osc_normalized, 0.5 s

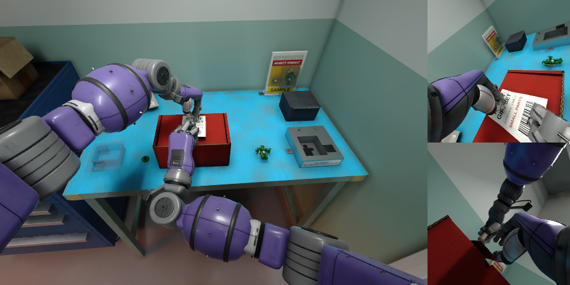R 567 -7 145, 83 -42 -37, 43 5 90, 18, tips 11 30 124, 24 62 126, 6 62 125, -10 40 66. L 666 -16 124, 2 -1 -100, -70 71 -2, 0, tips 15 -42 124, 24 -49 125, 7 -49 124, -10 -43 57. Base. Head -8 47. Camera 145 -11 557, 68 -10 -73, -14 -99 0

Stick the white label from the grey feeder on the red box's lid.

[-0.021, 0.001, 0.009, 0.000, 0.000, 0.000, 0.67, 0.012, 0.003, 0.001, 0.000, 0.000, 0.000, 0.000, 0.000, 0.000, 0.000, 0.000, 0.000, 0.000, 0.000, 0.000, 0.000, 0.000, 0.000, 1.00, 0.000, 0.000, 0.002, -0.003, 0.006, -0.003, 0.000, 0.000, 0.000, 0.000, -0.003, -0.006, 0.000, 0.000, 0.000, 0.000, 0.000]
